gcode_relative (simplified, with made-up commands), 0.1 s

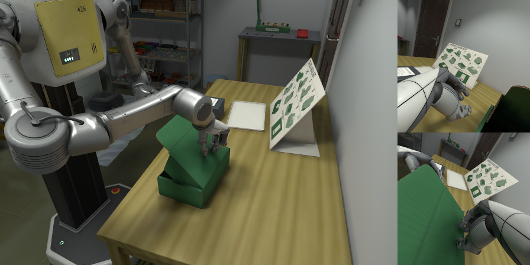R 599 12 890, -10 -1 -99, 33 94 -4, 21, tips 16 32 134, 25 70 135, 7 69 135, -11 44 71. L 482 176 881, 79 -31 -53, -47 -86 -19, 20, tips 16 -33 134, 26 -69 136, 7 -68 135, -11 -43 71. Base. Camera 875 -633 1403, -37 76 -54, 90 44 0

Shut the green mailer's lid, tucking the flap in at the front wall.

T1 G91 G1 X-4.0 Y-1.8 Z-7.1 A0.1 B-1.1 C0.4 S21.8
T2 G91 G1 X-3.3 Y-3.9 Z3.0 A5.2 B1.2 C-2.9 S19.6
